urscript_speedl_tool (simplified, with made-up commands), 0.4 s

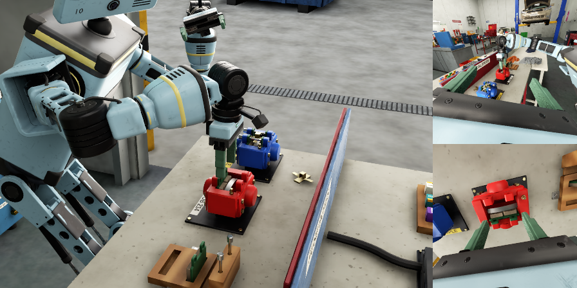R 25 564 1000, -1 100 -1, -33 -1 -94, 68. L -37 367 1479, 8 7 -99, -95 30 -5, 110. Base. Camera 1573, 0 45 89, 100 0 0

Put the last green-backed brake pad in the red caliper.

right: speedl(in_tool([-0.005, 0.212, -0.040, 0.01, 0.70, 0.01]), a=5)
right: rq_move(71)
left: speedl(in_tool([0.000, 0.000, 0.000, 0.00, 0.00, 0.00]), a=5)
left: rq_move(0)
set_base([0.000, 0.000, 0.000])
